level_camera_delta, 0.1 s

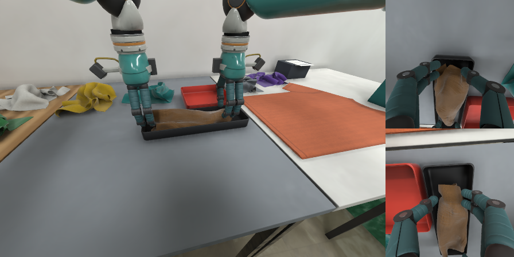R 94 200 358, 0 100 -1, 20 -1 -98, 44, tips 0 -32 145, 12 30 147, -12 30 146. L -119 193 306, 0 100 0, -21 0 98, 40, tips 0 30 146, 12 -25 147, -12 -28 147. Base. Head -12 38. Camera 249, 0 61 79, 100 0 0

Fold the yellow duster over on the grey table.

R503495500500500500501t500500500i500500500m500501500 L494495501500500500503t500500500i500495500m500498500 B500500500
